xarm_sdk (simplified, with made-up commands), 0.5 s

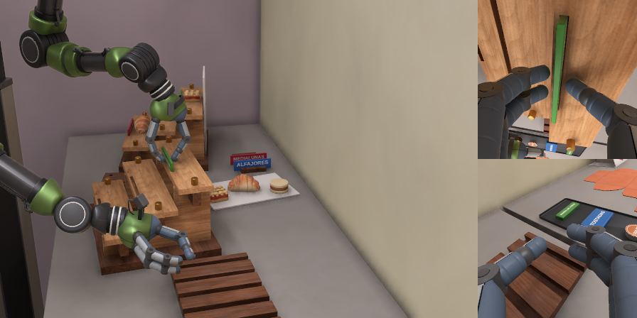R 460 -255 142, 87 -43 -26, -45 -90 0, 21, tips 0 -20 145, 12 18 147, -12 19 147. L 330 114 204, 0 -22 -97, 90 43 -9, 16, tips 0 17 145, 12 -16 147, -12 -16 147. Base. Camera 746 -1242 753, -16 92 -37, 99 17 0
right.set_servo_cartesian([460.3, -255.3, 142.2, -178.9, -75.1, -27.5])
right.set_gripper_position(139)
right.move_thumb(0.0, -19.5, 145.3)
right.move_index(11.5, 18.0, 146.9)
right.move_middle(-11.5, 18.5, 146.6)
left.set_servo_cartesian([330.2, 114.3, 204.1, -174.5, 11.7, 116.6])
left.set_gripper_position(110)
left.move_thumb(0.0, 17.3, 145.3)
left.move_index(11.5, -16.0, 146.7)
left.move_middle(-11.5, -16.4, 146.8)
base.move(0.0, 0.0, 0.0)

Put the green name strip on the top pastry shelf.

right.set_servo_cartesian([460.2, -255.3, 142.3, -178.8, -75.1, -27.6])
right.set_gripper_position(137)
right.move_thumb(0.0, -19.6, 145.2)
right.move_index(11.5, 18.6, 146.4)
right.move_middle(-11.5, 18.3, 146.6)
left.set_servo_cartesian([331.2, 119.3, 219.8, -175.0, 11.6, 116.5])
left.set_gripper_position(166)
left.move_thumb(0.0, 22.3, 145.3)
left.move_index(11.5, -19.5, 146.8)
left.move_middle(-11.5, -20.0, 146.9)
base.move(-0.1, -0.3, 0.0)
